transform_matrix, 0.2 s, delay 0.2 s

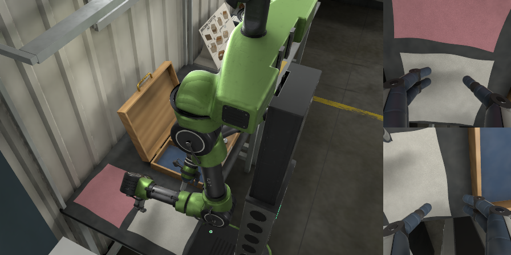R 204 45 93, 0 5 -100, -8 -100 -5, 59, tips 0 -39 145, 12 38 147, -12 38 147. L 343 173 67, 0 1 -100, 0 -100 -1, 59, tips 0 39 145, 12 -38 146, -12 -38 146. Base. Camera -185 785 1357, 31 -61 -73, -89 -45 0
right matrix: 0.997 -0.083 0.004 0.204 -0.083 -0.995 0.048 0.045 0.000 -0.048 -0.999 0.093; gripper: 0.059; thumb: 0.000 -0.039 0.145; index: 0.012 0.038 0.147; middle: -0.012 0.038 0.147
left matrix: 1.000 0.001 0.002 0.343 0.001 -1.000 0.009 0.173 0.002 -0.009 -1.000 0.067; gripper: 0.059; thumb: 0.000 0.039 0.145; index: 0.012 -0.038 0.146; middle: -0.012 -0.038 0.146
base: 0.000 0.000 0.000

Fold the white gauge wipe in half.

right matrix: 1.000 -0.019 0.001 0.169 -0.019 -1.000 0.019 0.133 0.000 -0.019 -1.000 0.076; gripper: 0.060
left matrix: 1.000 0.004 0.002 0.343 0.004 -1.000 0.012 0.176 0.002 -0.012 -1.000 0.060; gripper: 0.060; middle: -0.012 -0.038 0.147
